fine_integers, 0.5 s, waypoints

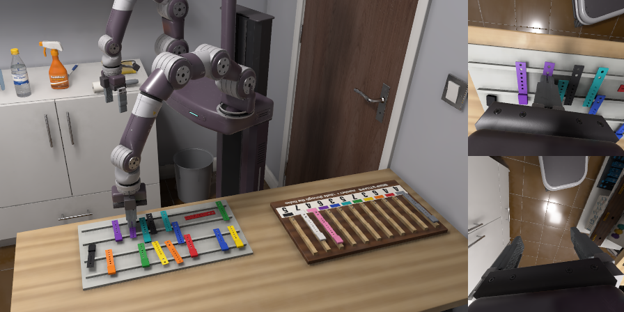R 308 -203 178, 0 0 -100, 0 100 0, 94. L 526 263 31, 1 0 -100, -89 46 -1, 2. Base. Camera 1026 1266 950, -57 -63 -53, -76 65 3
30818,-20269,17795,11,31370,-62,9400,52601,26344,3149,-16325,26782,-85,207,0,0,0

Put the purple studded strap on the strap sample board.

30834,-20243,17801,11,31372,-67,9400,51173,27368,5978,-16319,26777,-86,0,-1,1,2
